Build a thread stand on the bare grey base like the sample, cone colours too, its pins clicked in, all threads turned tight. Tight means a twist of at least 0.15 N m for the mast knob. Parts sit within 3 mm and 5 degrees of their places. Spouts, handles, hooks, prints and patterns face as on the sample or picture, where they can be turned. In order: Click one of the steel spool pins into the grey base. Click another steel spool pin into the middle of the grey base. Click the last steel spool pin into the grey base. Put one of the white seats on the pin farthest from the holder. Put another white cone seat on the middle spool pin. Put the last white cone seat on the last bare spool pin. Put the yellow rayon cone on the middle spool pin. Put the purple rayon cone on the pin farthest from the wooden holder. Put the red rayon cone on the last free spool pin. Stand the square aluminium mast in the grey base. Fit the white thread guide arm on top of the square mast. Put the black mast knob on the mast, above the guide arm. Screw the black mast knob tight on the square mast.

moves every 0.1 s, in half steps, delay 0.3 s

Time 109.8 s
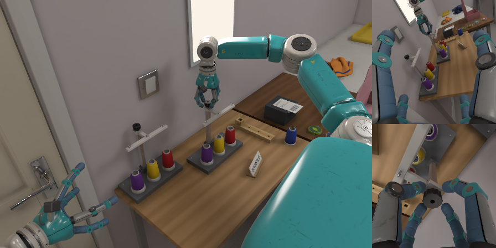C535 R515640490498600500439499579036t500475623i525500623m500525623r475500623e586588471 L443619362557512581579466449126t500573623i573500623m500427623r427500623e453663287

hold
R501496497502502499500t500505500i495500500m500495500r505500500
R501498497500504500500
R501498497500506500500t500505500i495500500m500495500
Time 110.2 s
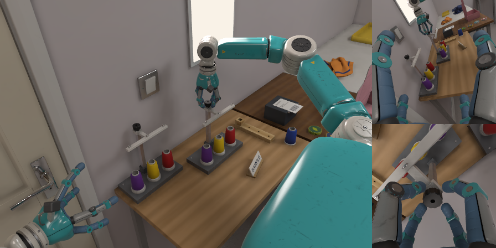C535 R515640490498600500427498568036t500475623i525500623m500525623r475500623e586589471 L443619362557512581579466449126t500573623i573500623m500427623r427500623e453663287

R502498499500510500500t500505500i495500500m500495500r505500500
R502496499500524500500t500501500i495500500m500495500r505500500e499492496
R502496499500544500500t500499500i495500500m500495500r505500500
R502496499499572503500t500501500i499500500m500499500r501500500
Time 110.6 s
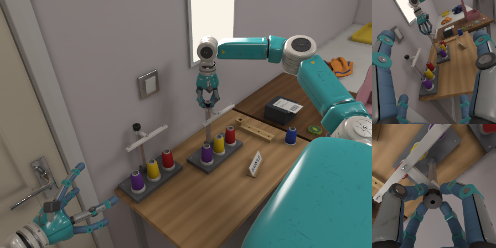C535 R515640490498600500429498571027t500480623i520500623m500520623r479500623e586589471 L443619362557512581579466449126t500573623i573500623m500427623r427500623e453663287

R502498499499596503500t500515493i481500489m500481489r519500489
R502498499498606501500t500527484i466500474m500466475r535500475e497488493
R499496498498608501500t500533475i458500460m500458460r542500460
R499494498499610503500i459500462m500459462r541500462
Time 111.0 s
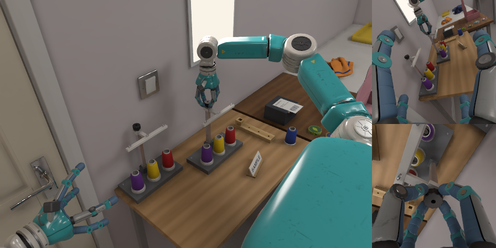C535 R515640490498600500463499593025t500480624i518500624m500518624r481500624e586587470 L443619362557512581579466449126t500573623i573500623m500427623r427500623e453663287

R502494499499610503500t500531476i460500463r541500463
R504494499499610503500m500460463e499484492
R502494499499610503500
R501494497499610503500
